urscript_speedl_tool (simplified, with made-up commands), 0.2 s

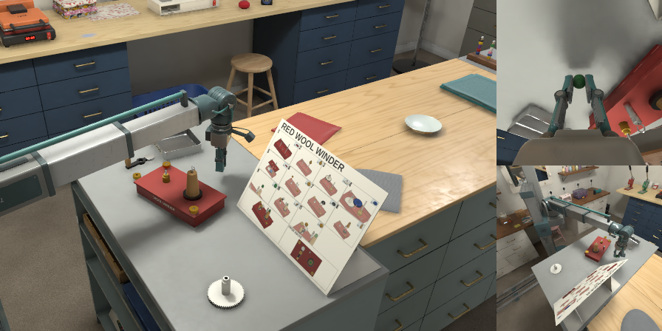R -55 929 1379, 0 100 0, -20 0 -98, 21. Base. Camera 986, 2 56 83, 100 -4 0

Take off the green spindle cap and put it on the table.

speedl(in_tool([0.005, -0.019, 0.089, 0.00, 0.00, 0.00]), a=5)
rq_move(229)
set_base([0.000, 0.000, 0.00])
